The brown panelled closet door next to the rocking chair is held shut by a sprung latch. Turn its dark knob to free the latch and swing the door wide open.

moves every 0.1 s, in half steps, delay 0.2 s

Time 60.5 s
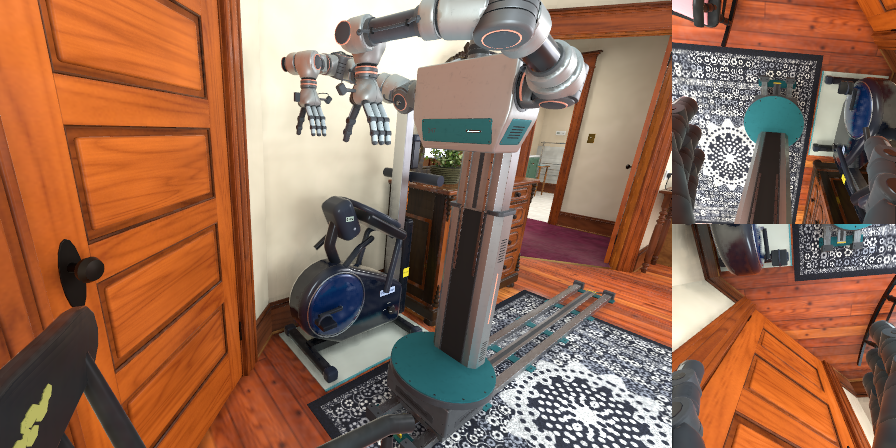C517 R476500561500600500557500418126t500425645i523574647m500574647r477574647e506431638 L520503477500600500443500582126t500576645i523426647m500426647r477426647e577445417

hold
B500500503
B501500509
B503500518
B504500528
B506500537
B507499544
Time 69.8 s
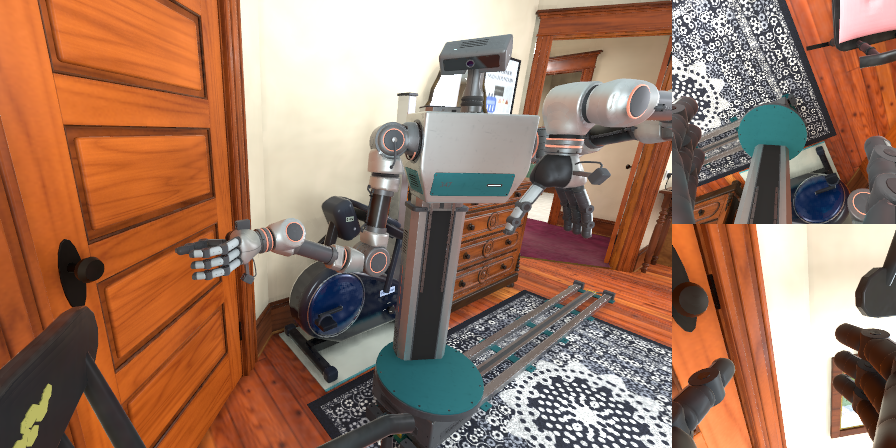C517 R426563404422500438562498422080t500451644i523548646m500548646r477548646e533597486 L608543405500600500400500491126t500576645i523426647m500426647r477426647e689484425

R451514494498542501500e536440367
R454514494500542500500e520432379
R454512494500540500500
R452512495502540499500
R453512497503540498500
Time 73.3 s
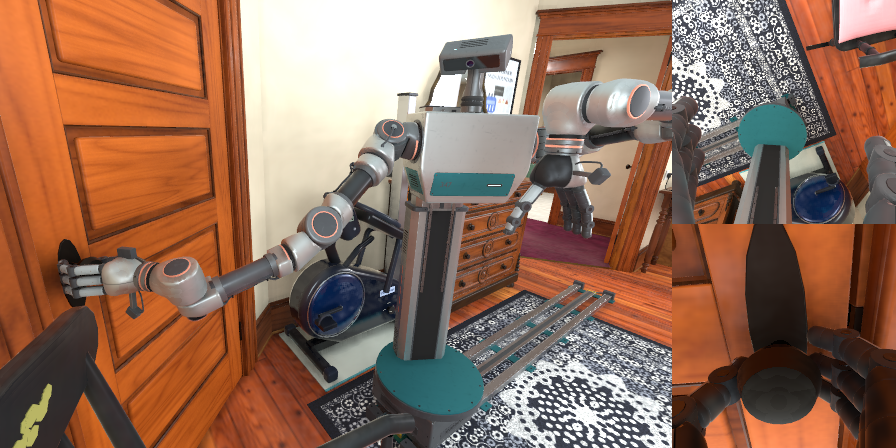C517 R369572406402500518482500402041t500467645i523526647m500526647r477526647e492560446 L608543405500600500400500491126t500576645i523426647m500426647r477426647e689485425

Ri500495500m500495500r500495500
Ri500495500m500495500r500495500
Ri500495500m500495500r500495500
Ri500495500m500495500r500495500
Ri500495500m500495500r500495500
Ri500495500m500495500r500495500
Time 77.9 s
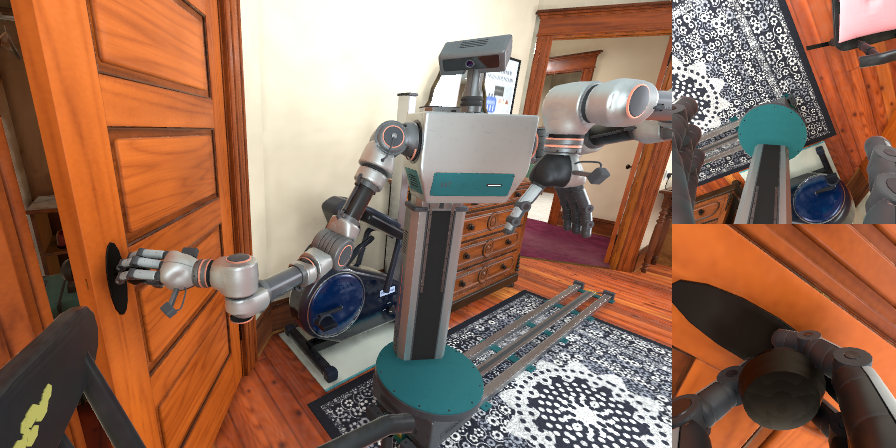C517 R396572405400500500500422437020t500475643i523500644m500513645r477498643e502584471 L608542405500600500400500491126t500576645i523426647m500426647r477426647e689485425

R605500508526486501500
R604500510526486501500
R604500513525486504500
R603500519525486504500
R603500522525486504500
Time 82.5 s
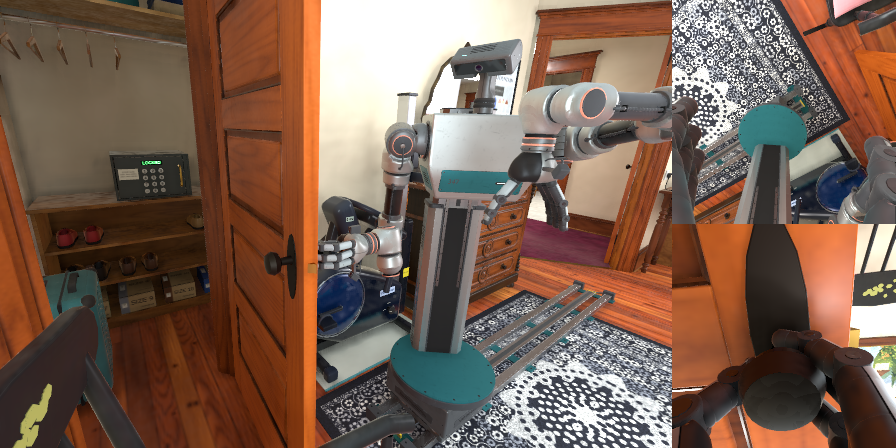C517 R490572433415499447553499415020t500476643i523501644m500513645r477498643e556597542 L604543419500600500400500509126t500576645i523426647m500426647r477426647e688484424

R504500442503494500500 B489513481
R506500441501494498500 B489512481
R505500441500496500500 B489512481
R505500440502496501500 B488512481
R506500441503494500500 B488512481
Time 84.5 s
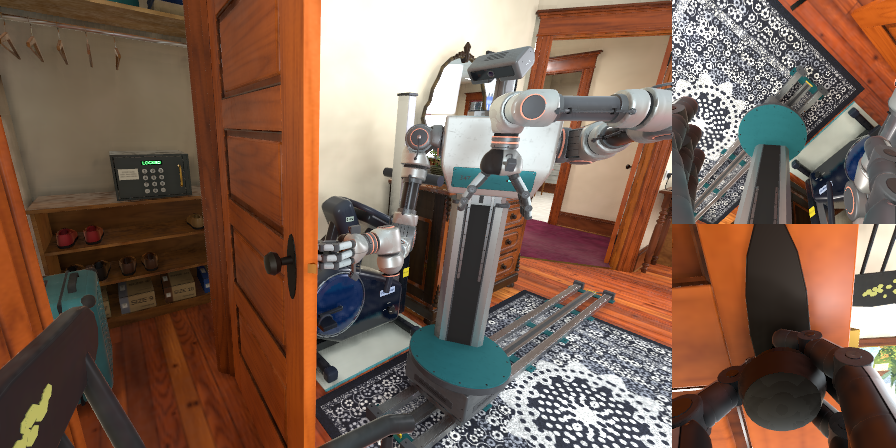C517 R490572433416500447553499416019t500476642i523501644m500513645r477498642e568594539 L601543446500600500406500533126t500576645i523426647m500426647r477426647e683484430

R503502481 B496502495
R502502488503502499500 B497502497
R504500493 B499501498
R503500495502502501500 B499500498
R502502496
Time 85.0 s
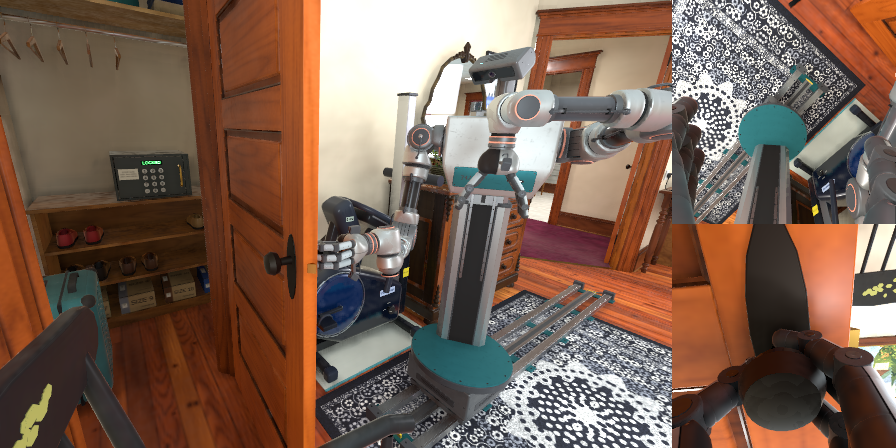C517 R490572433416500446554499416019t500476642i523501644m500513645r477498642e569593539 L601543448500600500406500535126t500576645i523426647m500426647r477426647e683484431

hold
hold
hold
hold
R505500503502502501500
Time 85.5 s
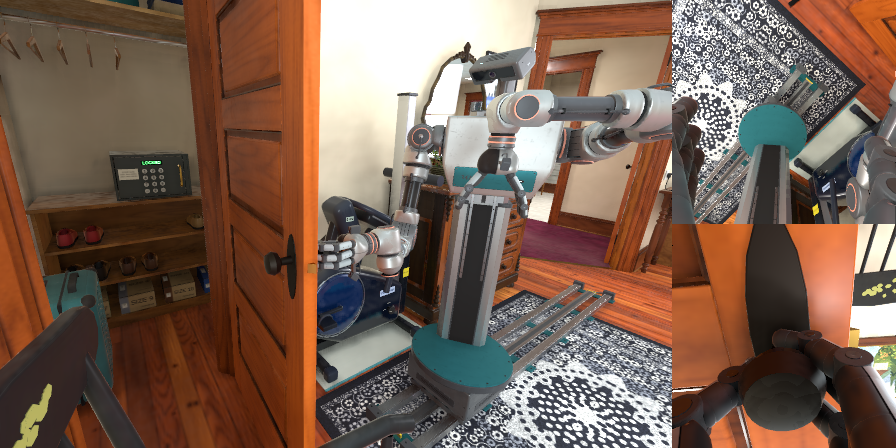C517 R490572433416500446554499416019t500476642i523501644m500513645r477498642e569593539 L601543449500600500407500536126t500576645i523426647m500426647r477426647e682485431

R514502507
R525502513503500499500
R533502519503498499500
R540502527502496501500
R548502534502494501500
R558502544502492501500
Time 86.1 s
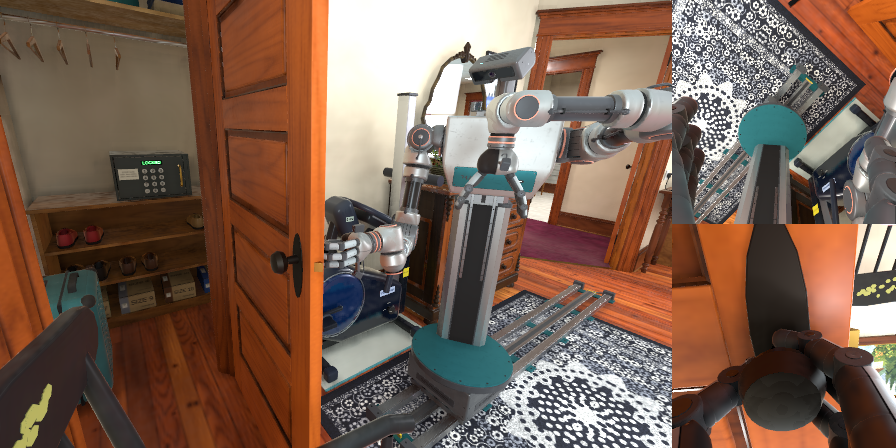C517 R494572436417500444556499417019t500476642i523501644m500513645r477498642e571595543 L601543449500600500407500536126t500576645i523426647m500426647r477426647e682485431

R565502552502490501500
R571502559502490501500
R572502565502488501500
R571502566502488501500
R570502570502488501500
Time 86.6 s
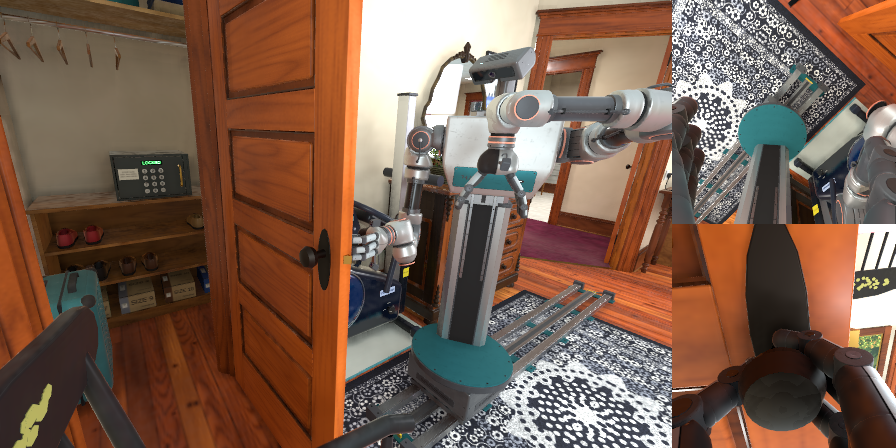C517 R510572448424500435565499424019t500476642i523501644m500513645r477498642e579598561 L601543449500600500407500536126t500576645i523426647m500426647r477426647e682485431

R567502571502488501500
R565502574502488501500
R562502575502488501500e526470606
R559502578500488500500e525462608
R558500580499488502500
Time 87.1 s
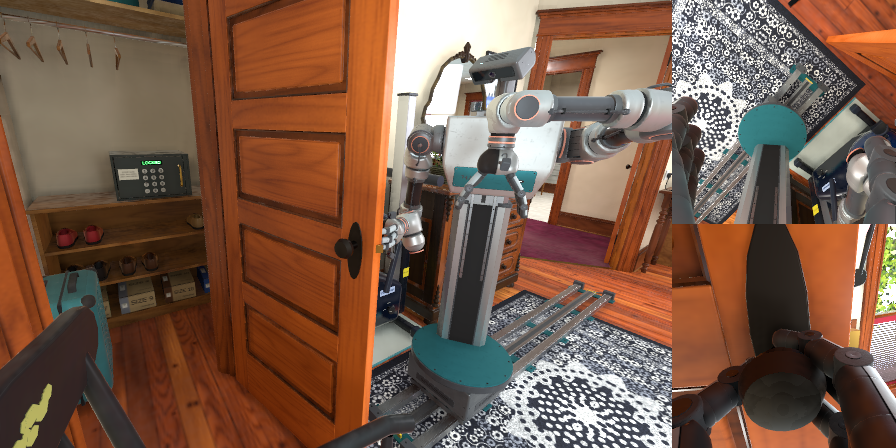C517 R529572468435500424576500435019t500476642i523501644m500513645r477498642e586595589 L601543449500600500407500536126t500576645i523426647m500426647r477426647e682485431

R555500581501488503500
R549500580502488501500
R543500574502488501500
R537502567502490501500
R531502561501492503500
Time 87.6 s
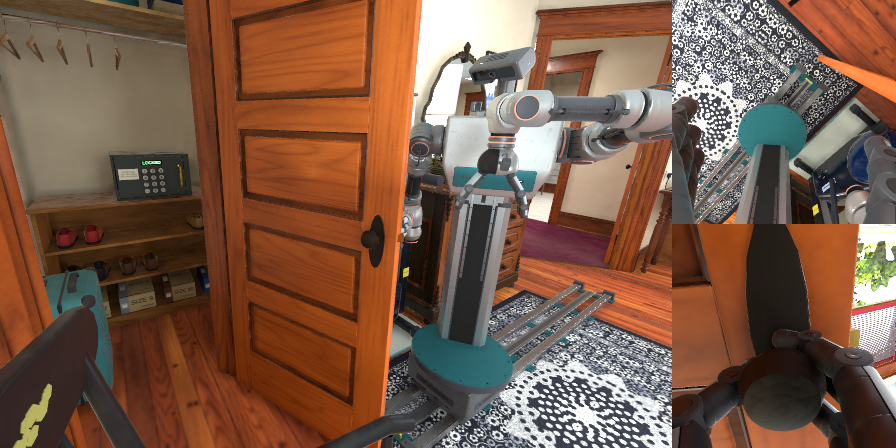C517 R545572491448500415585499448019t500476642i523501644m500513645r477498642e591577625 L601543449500600500407500536126t500576645i523426647m500426647r477426647e682485431

R528502555501494503500
R524500549500494500500
R519500541500494500500i500492497
R517500536502496501500
R514500530502498501500
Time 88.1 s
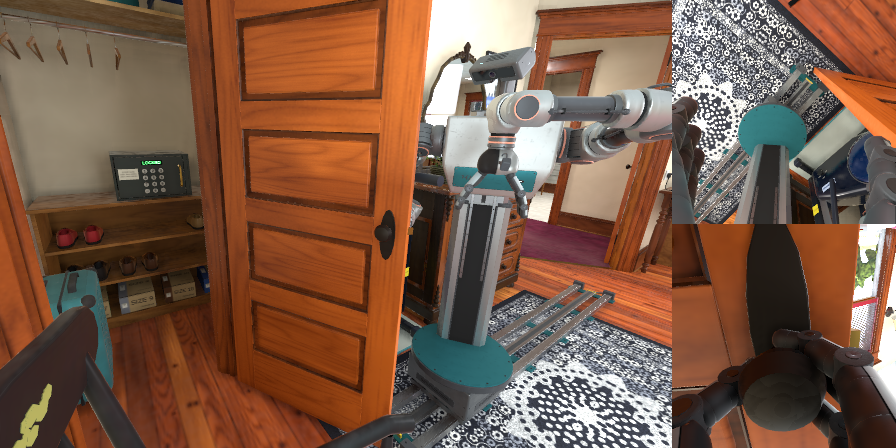C517 R552572505456500410590499456019t500476642i523501644m500513645r477498642e575561640 L601543449500600500407500536126t500576645i523426647m500426647r477426647e682485431

R510500523
R506500514t500525490i500490496
R504500509502502501500
hold
hold
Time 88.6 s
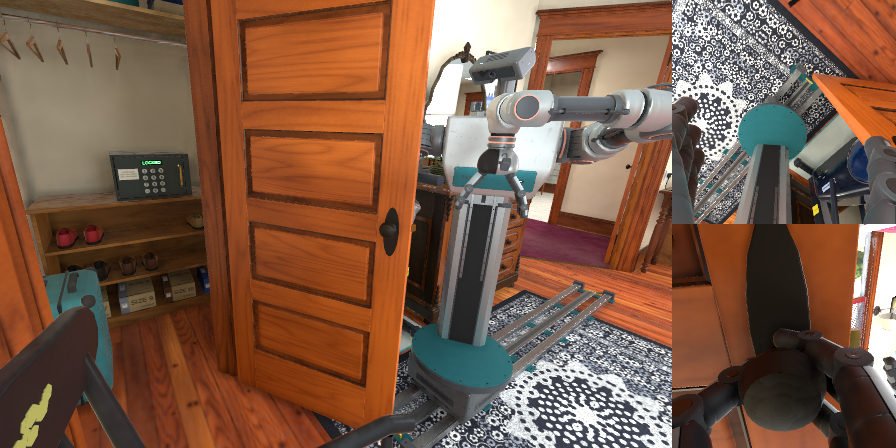C517 R556572513460500408592499460019t500476642i523501645m500513645r477498642e566550645 L601543449500600500407500536126t500576645i523426647m500426647r477426647e682485431

hold
Rt500513496i500495498m500488496r500497499
Rt500501500i500499500m500499500r500499500
Rt500499500i500501500m500501500r500501500
Rt500499500i500501500m500501500r500502500
Rt500499500i500502500m500502500r500502500
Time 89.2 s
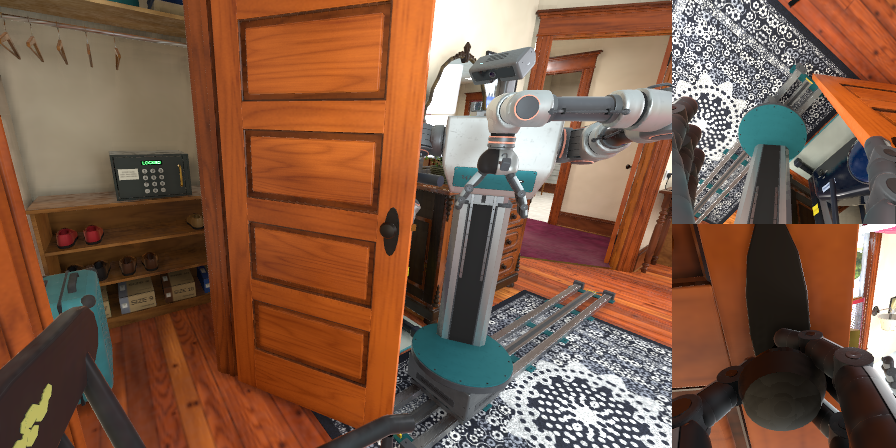C517 R556572513460500408592500460022t500474643i523502646m500514645r477498643e566549645 L601543449500600500407500536126t500576645i523426647m500426647r477426647e682484431

Rt500499500i500503500m500502500r500503500
Rt500491501i500514500m500512500r500515501
Rt500481501i500527500m500517501r500533502
Rt500479501i500528501m500518501r500527503
Rt500487501i500522501r500524502
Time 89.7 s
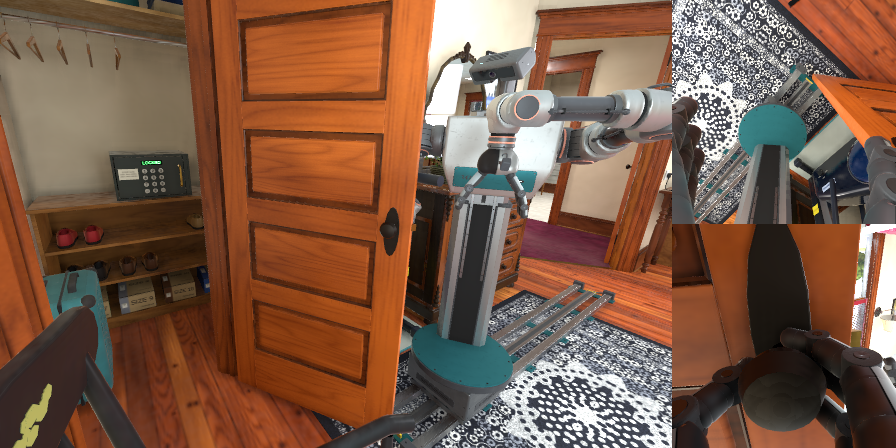C517 R556572513459501409591500459034t500470644i523510646m500521646r477507644e567550646 L601543449500600500407500536126t500576645i523426647m500426647r477426647e682484431

Rt500496500i500511500m500506500
Rt500503500
R501506503t500496500i500509500m500508500r500510500
R502514505t500490500i500513500m500513500r500514500
R505528512i500514500m500513500r500513500
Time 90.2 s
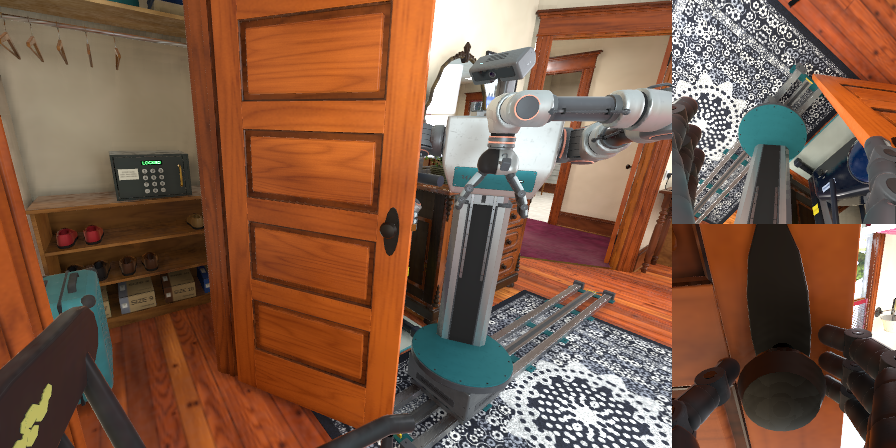C517 R556572513459501409591500459062t500456645i523535646m500536647r477535646e568550646 L601543449500600500407500536126t500576645i523426647m500426647r477426647e682485431

R509546521t500493500i500509500m500509500r500509500
R513560532t500499500
R519568541
R522570548t500502500
R524566553
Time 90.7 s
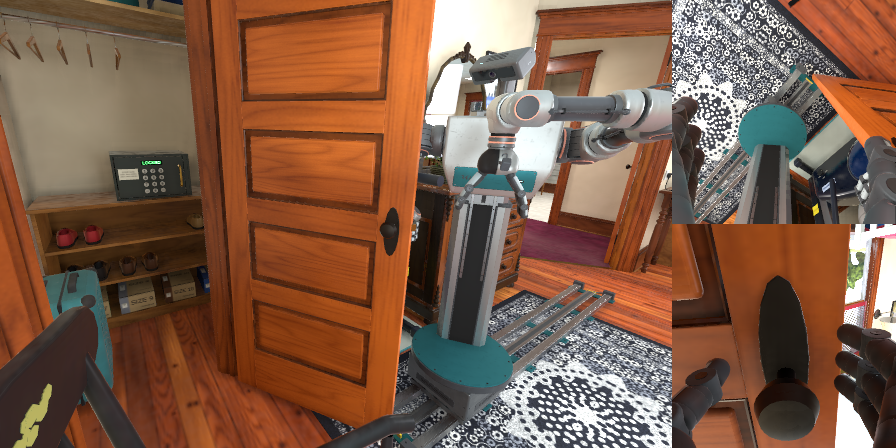C517 R558584519459500409591500459085t500447645i523549647m500549647r477549646e564549645 L601543449500600500407500536126t500576645i523426647m500426647r477426647e682485431

R522552550
R516534535500500500500
R509520518
hold
hold
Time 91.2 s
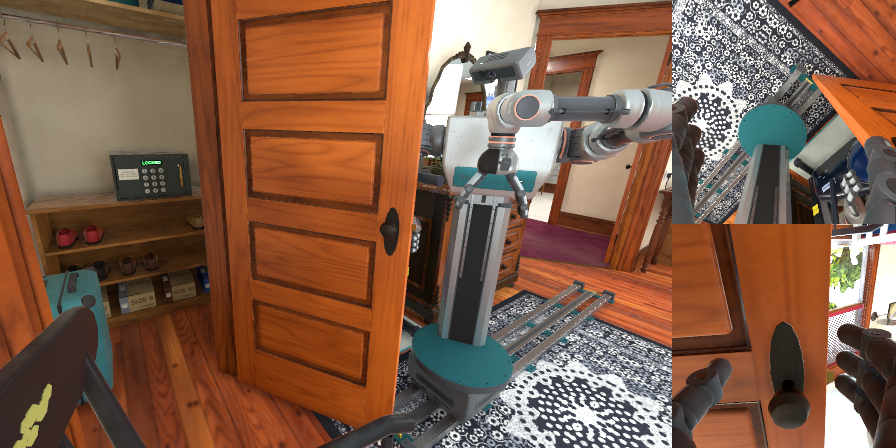C517 R564598531459500409591500459084t500448645i523550647m500550647r477550646e562547646 L601543449500600500407500536126t500576645i523426647m500426647r477426647e682485431

hold
hold
hold
hold
hold
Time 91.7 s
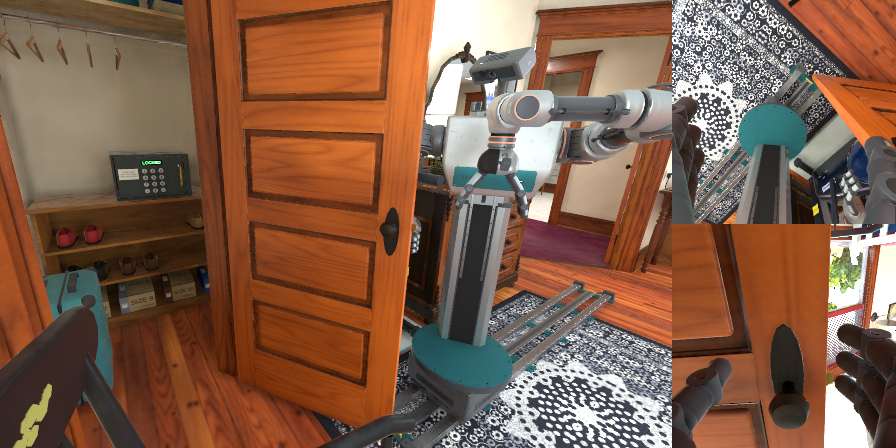C517 R564598531459500409591500459084t500448645i523550647m500550647r477550646e563547646 L601543449500600500407500536126t500576645i523426647m500426647r477426647e682485431

hold
hold
hold
hold
hold
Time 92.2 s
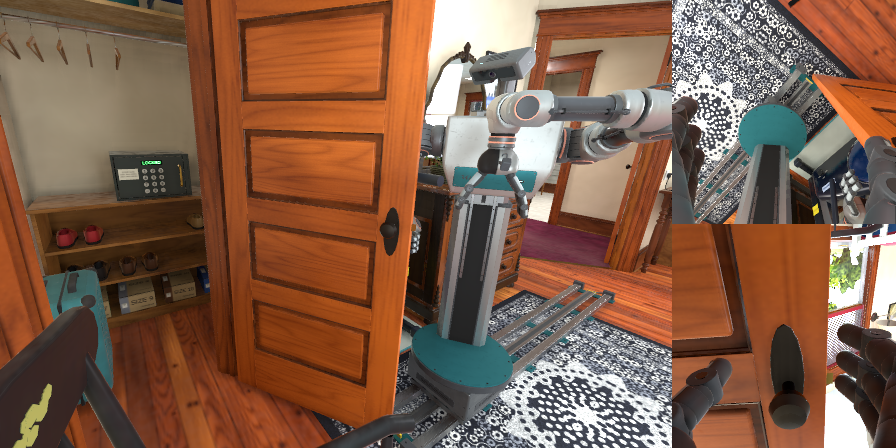C517 R564598531459500409591500459084t500448645i523550647m500550647r477550646e563547646 L601543449500600500407500536126t500576645i523426647m500426647r477426647e682485431

done
